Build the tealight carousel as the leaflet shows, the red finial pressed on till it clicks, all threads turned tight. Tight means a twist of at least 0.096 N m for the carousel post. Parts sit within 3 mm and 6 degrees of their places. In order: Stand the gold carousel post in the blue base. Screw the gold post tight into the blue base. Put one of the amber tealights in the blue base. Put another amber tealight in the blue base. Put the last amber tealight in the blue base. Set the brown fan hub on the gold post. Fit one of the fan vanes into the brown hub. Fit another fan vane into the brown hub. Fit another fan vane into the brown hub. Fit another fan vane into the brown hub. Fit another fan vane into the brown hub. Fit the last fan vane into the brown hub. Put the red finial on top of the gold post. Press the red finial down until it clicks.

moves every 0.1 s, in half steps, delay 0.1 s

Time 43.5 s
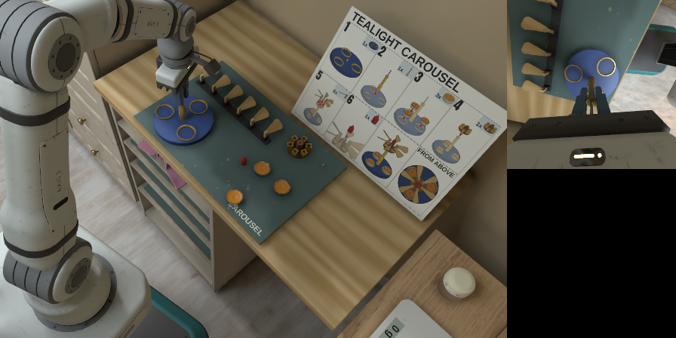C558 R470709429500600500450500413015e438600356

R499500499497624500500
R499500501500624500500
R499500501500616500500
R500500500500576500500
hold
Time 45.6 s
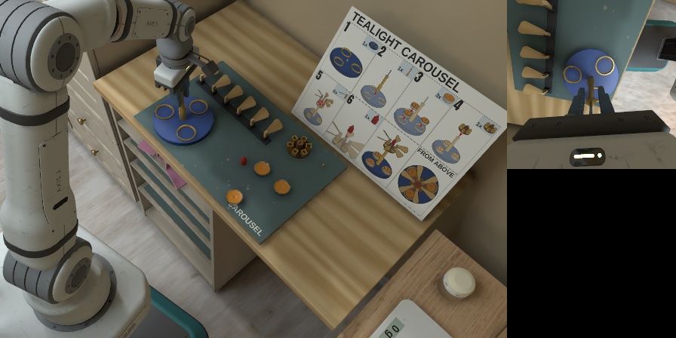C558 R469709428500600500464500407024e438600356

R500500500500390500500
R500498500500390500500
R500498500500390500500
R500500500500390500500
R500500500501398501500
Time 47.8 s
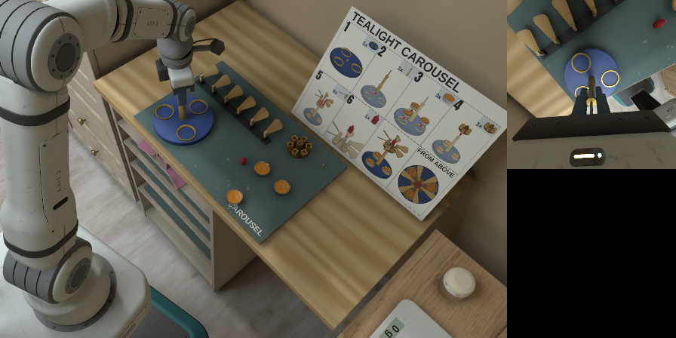C558 R469709429500600500522500402015e438600356

R499500499500596500500
R499500499499588501500
R499502499499576501500
R499502499500568500500
R499502499500564500500
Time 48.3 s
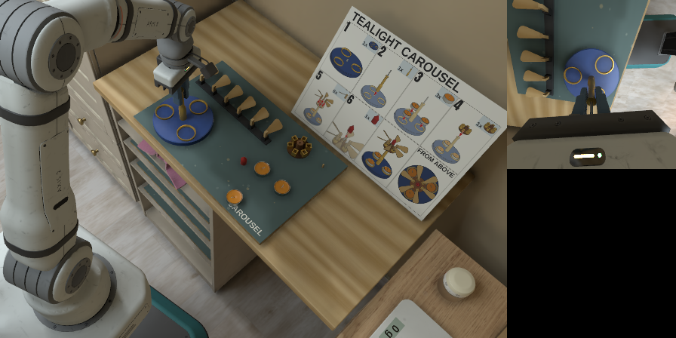C558 R469710429500600500445500417015e438600356

R499502499499560501500
R499502499499554501500
R500502497499548499500
R500502497499540499500
R499502499500524500500
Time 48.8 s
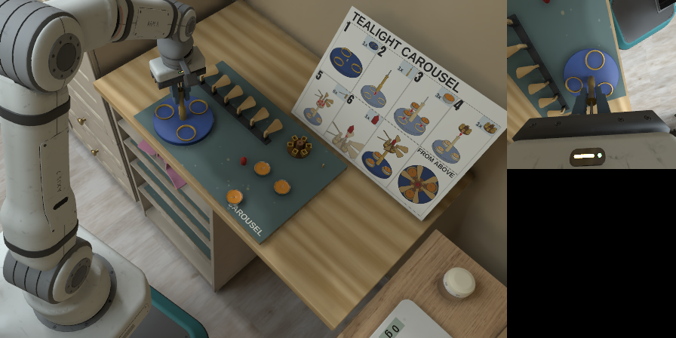C558 R469710429500600500411500454015e438600356

hold
hold
R500500500
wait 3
R500500500500500500537
hold
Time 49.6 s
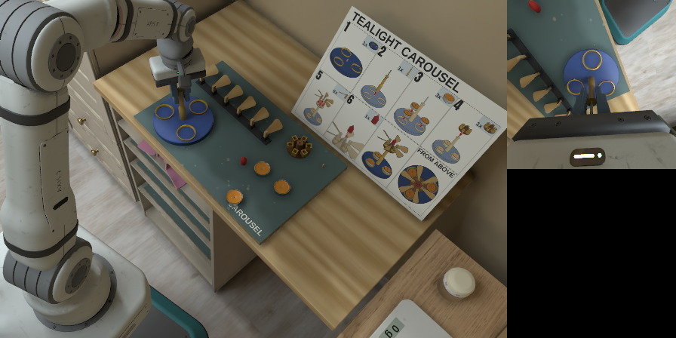C558 R469710429500600500407500464015e439600356

hold
hold
hold
hold
hold
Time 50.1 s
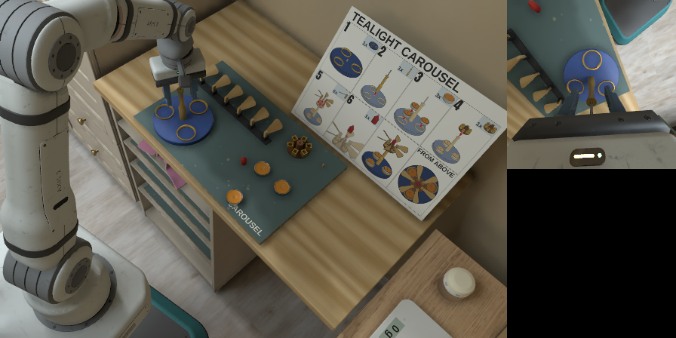C558 R469710429500600500407500464052e439600356

hold
R500498500
R499476499
R500450497
R510456482504494502500
R524484464508484503500
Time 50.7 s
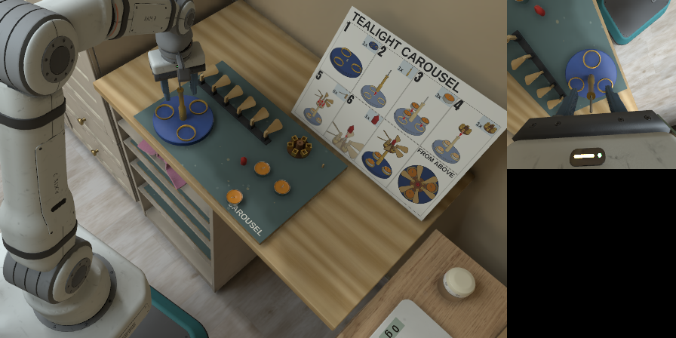C558 R470703428500600501407500463052e437599354

R537508443514476506500
R545518428517472509500
R550522419517470509500
R550524419515468510500
R550526419515466510500
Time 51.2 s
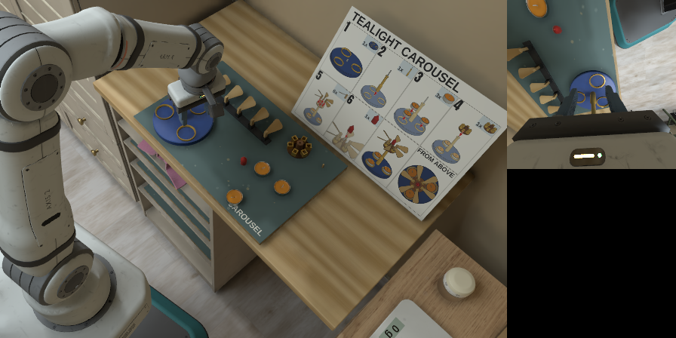C558 R482707409490599513419500441052e439596342

R550528419515466513500
R549530418515466513500
R548530419514468515500
R546528421512468513500
R545528425510470513500
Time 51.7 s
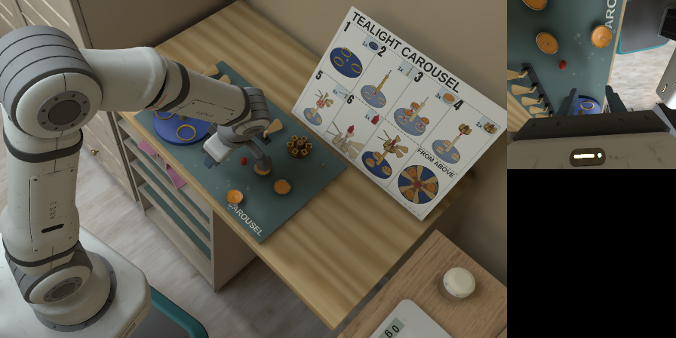C558 R493714390474594521438500422052e448597339

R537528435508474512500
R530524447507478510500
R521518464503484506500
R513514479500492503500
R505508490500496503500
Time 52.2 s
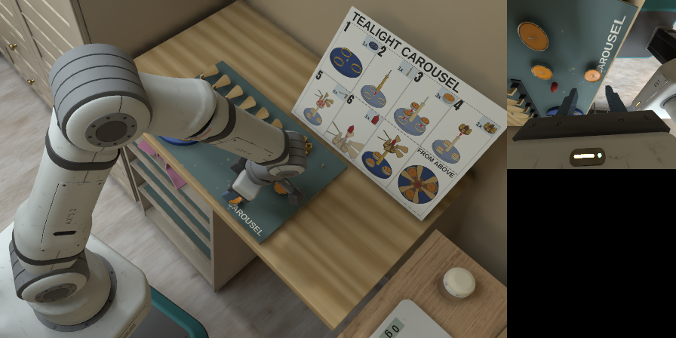C558 R502720376462590520454500411052e462602338

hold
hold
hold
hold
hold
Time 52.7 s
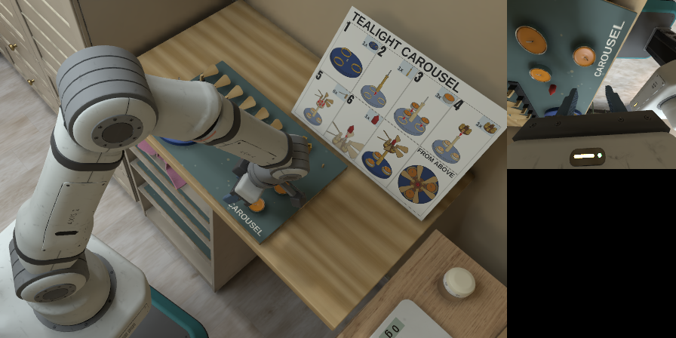C558 R502721375461590520455500411052e463603338

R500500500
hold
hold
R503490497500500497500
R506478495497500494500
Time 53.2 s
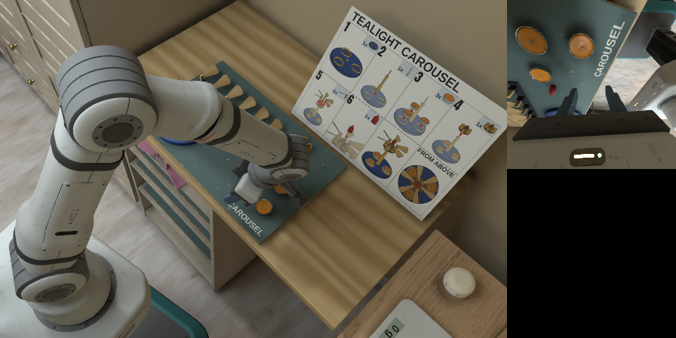C558 R502721375461590520455500411052e463603338

R515460486495500489500
R522452482491500484500
R525454479491500481500
R523464481491500484500
R517480486493500487500
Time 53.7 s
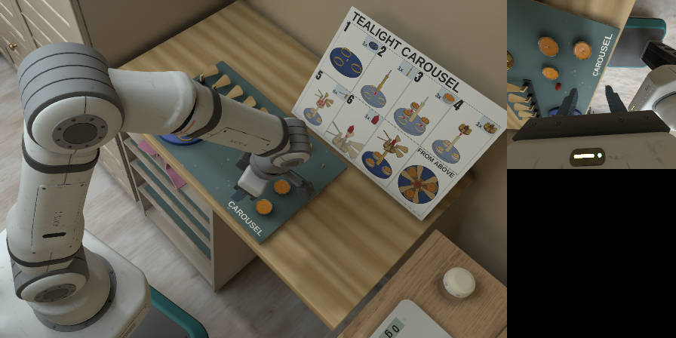C558 R507710371473595514455500411052e454598334

R512494492496500493500
hold
R501500499499500499500
hold
hold
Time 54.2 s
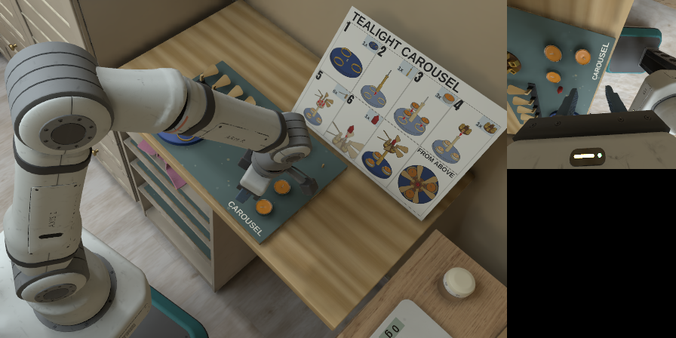C558 R509709370477597512455500411052e452598334

hold
hold
R500500500
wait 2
R507500499503496503500
R514504498504488507500
R526520498505480514500
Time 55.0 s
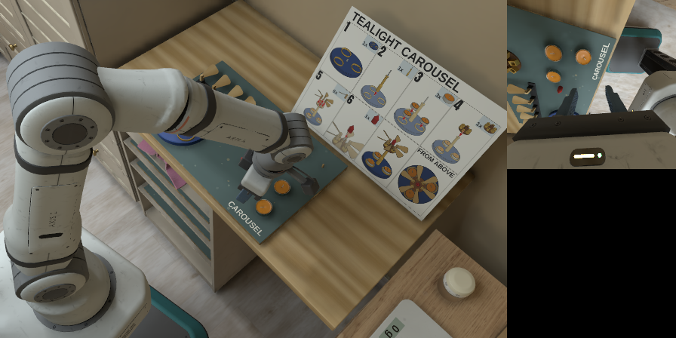C558 R510709370476596512457500410052e453598334

R534538498507474519500
R535546497508472520500
R530544497505476517500
R517534498504484510500
R510524499501492504500
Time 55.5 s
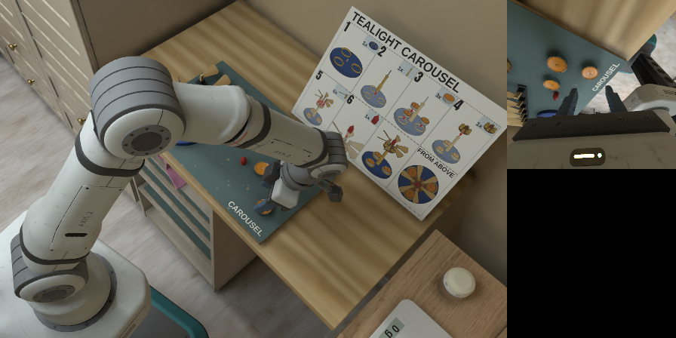C558 R517718369459591509477500403052e471607338

hold
hold
R500500500500500500500
hold
hold
hold
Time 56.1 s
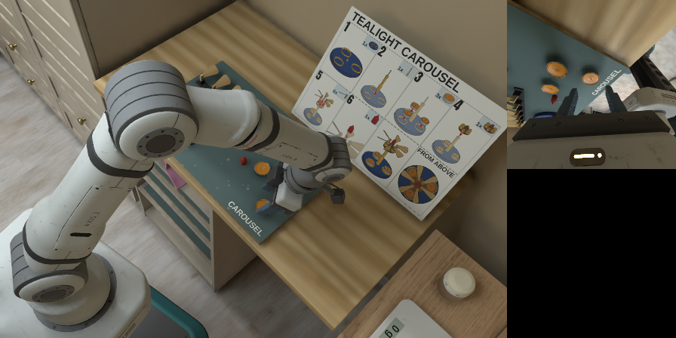C558 R518721369457590509479500402052e475609339

hold
R500516500
R499532501
R499538501
R501530501
R500516500
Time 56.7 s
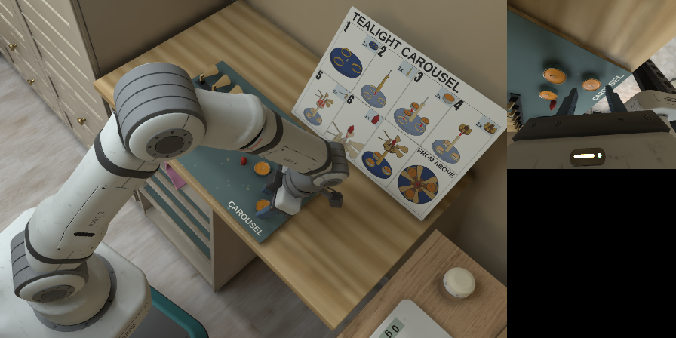C558 R518726369457590509479500402052e478611340

R500506500
hold
hold
R501500499501500501481
hold
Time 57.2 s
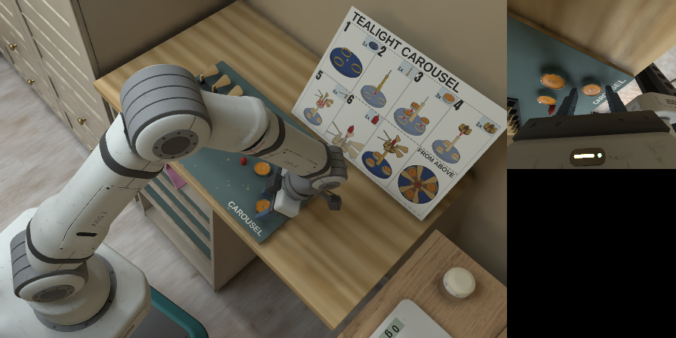C558 R518728369457590509479500402052e479612341

hold
hold
hold
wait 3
R500490500
R497480503
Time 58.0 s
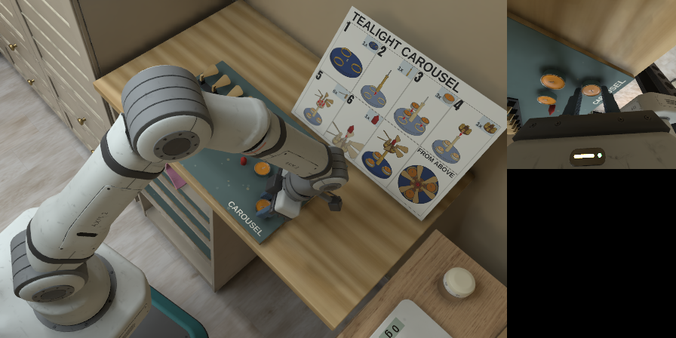C558 R518728369457590509479500402037e479612340

R485472514
R469470529500502500500
R447474555500506500500
R428478576500508500500
R417482587500508500500
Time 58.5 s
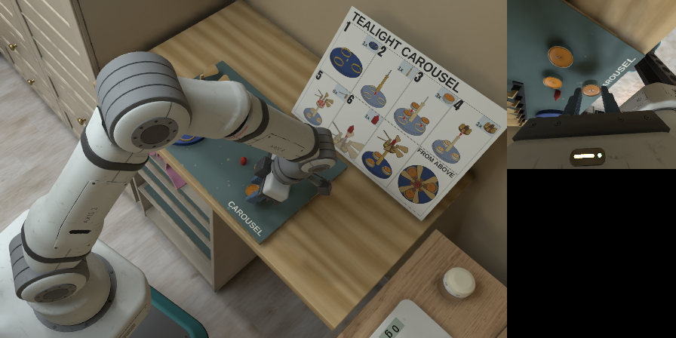C558 R510721377457590510477500403037e472608342

R412486591500510500500
R411492592501510501500
R411496592501510501500
R412498591501510501500
R417500587500508500500
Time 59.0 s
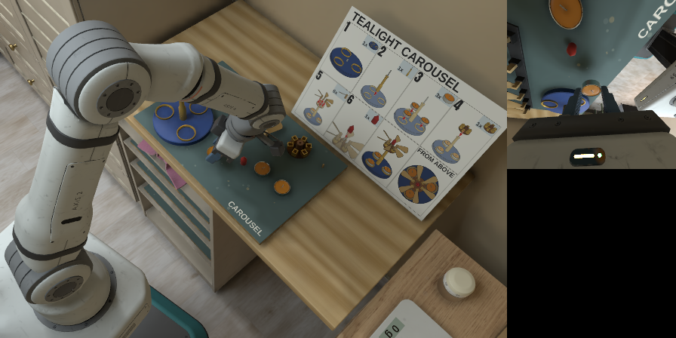C558 R487719401459590513469500405037e459604349

R429504573500508500500
R445506558501506501500
R463506540501504501500
R478506523
R491504511500502500500
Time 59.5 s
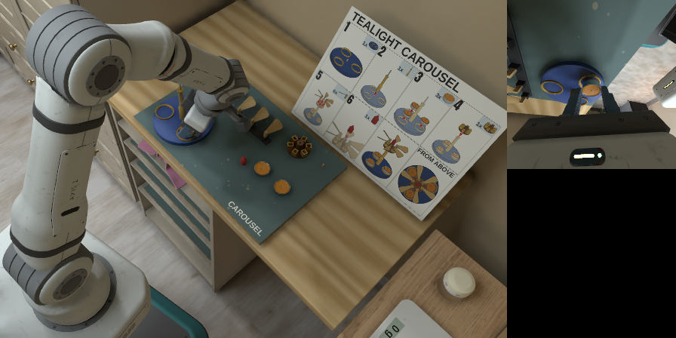C558 R472720416459590515464500407037e453603355

hold
R500500500
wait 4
R500502500
R499506499
R499510499
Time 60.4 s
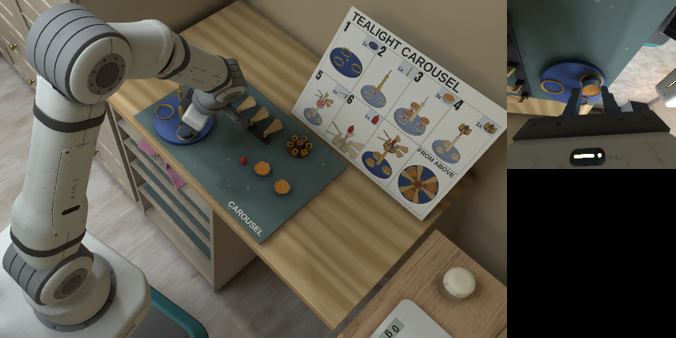C558 R471721417459590516464500407037e452604356

R500512497
R501512499
R500510500
R500508500
hold
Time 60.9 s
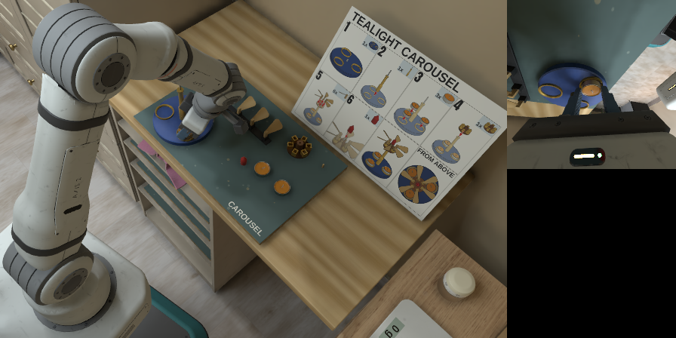C558 R471724417459590516464500407037e453604357

R500502500
hold
hold
R500500500500500500511
hold
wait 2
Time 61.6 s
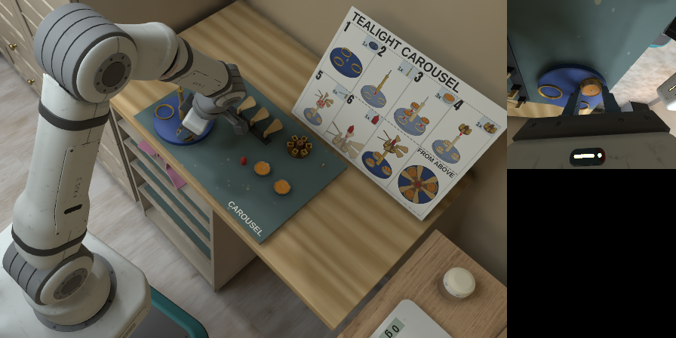C558 R471724417459590516464500407047e454605357

R500498500
R499488499
R504478496500498500500
R522476485501494499500
R546482473501488499500
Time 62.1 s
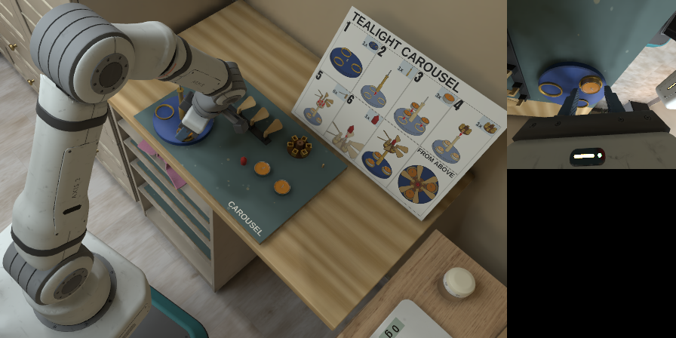C558 R472722416459590516464500407048e453604356

R572488457501480501500
R592492443499474501500
R604496435500470500500
R607498432500470500500
R607498432499470499500
